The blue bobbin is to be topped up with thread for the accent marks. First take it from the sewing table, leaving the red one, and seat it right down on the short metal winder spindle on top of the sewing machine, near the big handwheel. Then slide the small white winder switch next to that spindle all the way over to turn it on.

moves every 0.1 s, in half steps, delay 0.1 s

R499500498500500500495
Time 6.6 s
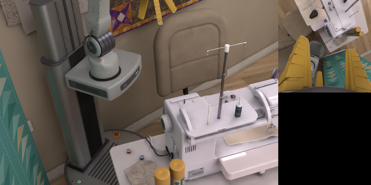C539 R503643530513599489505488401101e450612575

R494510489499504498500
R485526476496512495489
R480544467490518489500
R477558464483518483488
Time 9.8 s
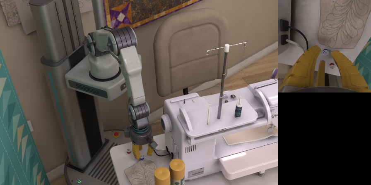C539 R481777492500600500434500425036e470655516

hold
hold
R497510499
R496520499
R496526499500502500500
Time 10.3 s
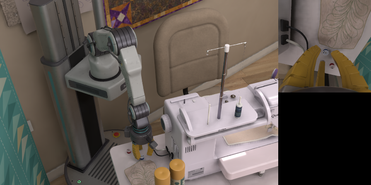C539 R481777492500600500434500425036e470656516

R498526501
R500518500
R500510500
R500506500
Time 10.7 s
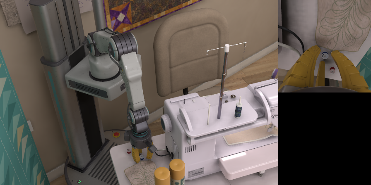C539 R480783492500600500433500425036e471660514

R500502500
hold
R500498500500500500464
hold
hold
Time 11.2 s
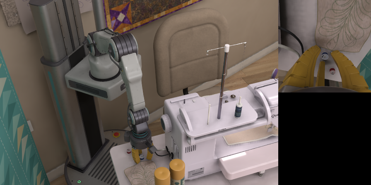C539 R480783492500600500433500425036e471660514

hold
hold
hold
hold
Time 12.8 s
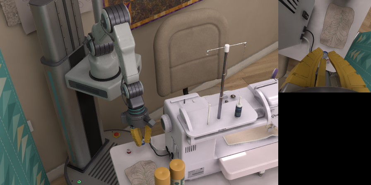C539 R482757491510597478443487419015e465637529

R514414497467484490500
R515410499468484492500
R516402498473482497500
R518394498481482500500
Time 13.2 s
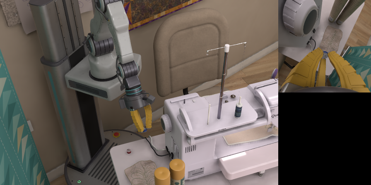C539 R485737491521588457451471418015e460624543

R519392500491482505500
R520396502501480510500
R523402500512478517500
R530408500519478519500
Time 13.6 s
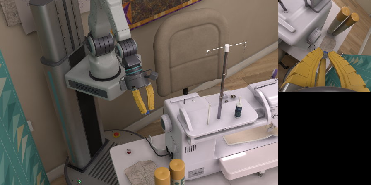C539 R488714491524585453465463414015e452615561

R537420502524478519500
R542434504524478519500
R553456505524478519500
R563476505523476517500
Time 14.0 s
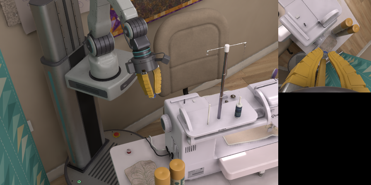C539 R495696491518594470485473405015e453615563

R570500505521474518500
R572514506521474518500
R574522506521476516500
R573524504518478515500
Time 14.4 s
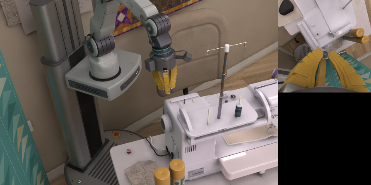C539 R510694493508599489506488401015e465622551

R563524503512484511500
R547522502506490506500
R526512501503496503500
hold
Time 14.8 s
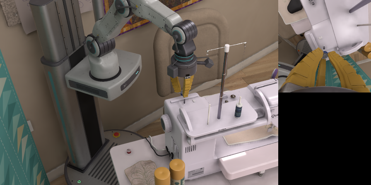C539 R523699494500600500519500402015e478632543

hold
hold
hold
hold
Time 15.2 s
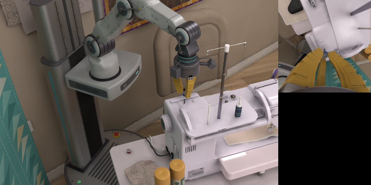C539 R524699494500600500519500402015e479634542

hold
R498502501
R498506501
R496510501
R496512501
R496510501
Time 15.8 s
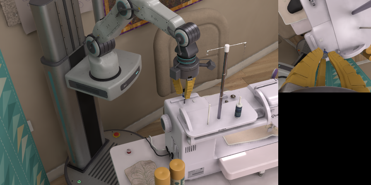C539 R524701494500600500519500402015e479633542

R498510501
R500510500
R500512500
R500512500
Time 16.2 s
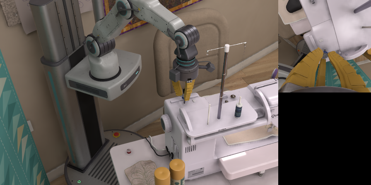C539 R524703494500600500519500402015e479633542

R499512498
R499510498
R500510500
R500510500
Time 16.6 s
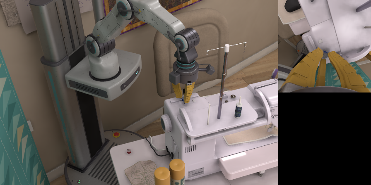C539 R524706494500600500519500402015e479634542

R500512500
R500512500
R498512501
R500510500
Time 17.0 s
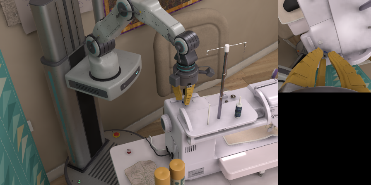C539 R524708494500600500519500402015e480634542

R500510500
R500510500
R500510500
R500500500
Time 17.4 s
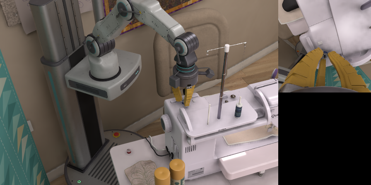C539 R524709494500600500519500402016e480634542

hold
hold
hold
hold
hold
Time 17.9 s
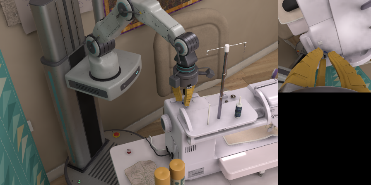C539 R524709494500600500519500402015e480634541

R500500500500500500521
hold
hold
hold
hold
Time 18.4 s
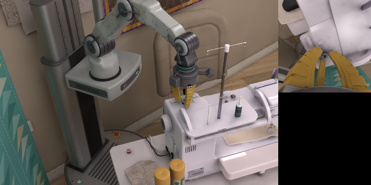C539 R524709494500600500519500402028e480634542

hold
hold
hold
R500472500497500499500
R504450499496502495503
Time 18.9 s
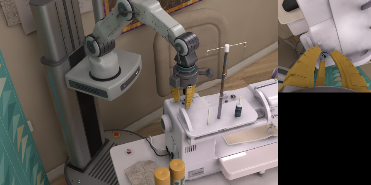C539 R524709494500600500519500402032e480634542

R515454499490508489500
R523476498483512483505
R529490498482514479500
R529496498481516477500
